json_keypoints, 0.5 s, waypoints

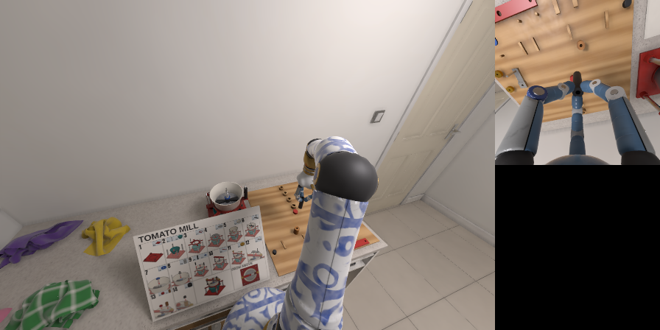R 450 -266 1079, 1 1 -100, 73 68 1, 11, tips 0 -13 146, 12 7 146, -12 6 145. Base. Camera 24 125 1622, 78 -24 -57, -30 -96 0
{"arm": {"points": [449.3, -266.7, 1199.0, 439.0, -276.7, 1078.8, 461.9, -255.3, 1079.2], "thumb": [0.0, -13.3, 145.5], "index": [12.0, 6.9, 146.1], "middle": [-12.3, 6.5, 145.0]}, "base": [0.0, 0.0, 0.000]}

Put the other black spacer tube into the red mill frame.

{"arm": {"points": [517.9, -78.5, 1252.7, 510.1, -82.8, 1132.6, 526.4, -70.9, 1132.8], "thumb": [0.0, -1.0, 139.3], "index": [-6.0, -3.8, 134.7], "middle": [3.0, -1.5, 135.8]}}
